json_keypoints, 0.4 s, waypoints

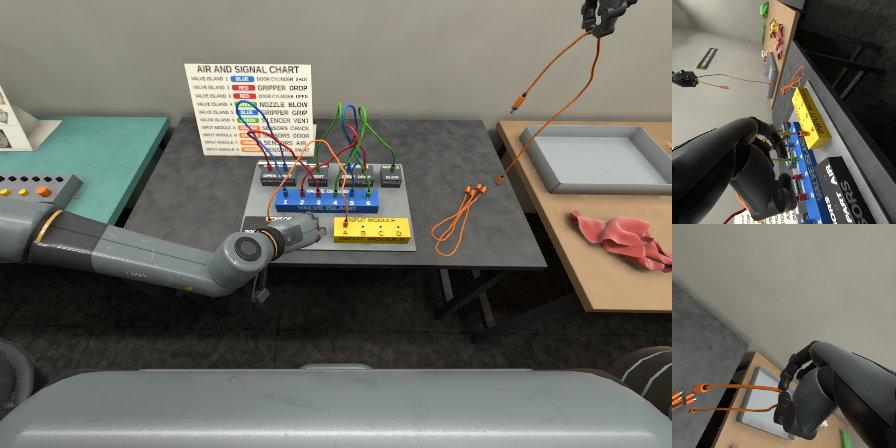R 684 -482 493, -8 -33 -94, 97 -26 0, 0, tips 18 36 108, 24 52 110, 6 45 63, -14 43 56. L 451 84 175, 67 16 -73, -29 96 -6, 10, tips 17 -28 107, 26 -65 109, 6 -44 75, -13 -41 67. Base. Head 0 57. Camera 120 0 714, 54 0 -84, 0 -100 0
{"right": {"points": [694.1, -442.4, 606.0, 674.4, -479.9, 493.3, 693.7, -485.0, 493.4], "thumb": [17.7, 36.1, 108.0], "index": [24.3, 51.6, 109.8], "middle": [5.6, 45.1, 63.3], "ring": [-13.6, 42.8, 56.1]}, "left": {"points": [371.2, 65.2, 262.6, 446.7, 98.4, 174.1, 455.4, 69.8, 175.8], "thumb": [17.0, -28.0, 107.5], "index": [25.6, -65.0, 109.1], "middle": [5.6, -43.8, 74.8], "ring": [-13.1, -40.6, 66.5]}, "base": [0.0, 0.0, 0.000], "head": [-0.001, 0.999]}

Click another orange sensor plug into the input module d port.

{"right": {"points": [694.1, -442.3, 606.2, 674.3, -479.8, 493.5, 693.6, -485.0, 493.6], "thumb": [17.7, 42.9, 105.3], "index": [23.3, 44.9, 105.9], "middle": [5.6, 44.9, 63.9], "ring": [-13.4, 42.7, 56.3]}, "left": {"points": [371.2, 65.2, 262.6, 446.6, 98.6, 174.2, 455.4, 69.6, 175.9], "thumb": [16.7, -28.1, 107.6], "index": [25.5, -64.7, 108.8], "middle": [5.6, -43.8, 74.9], "ring": [-13.5, -40.6, 65.8]}}
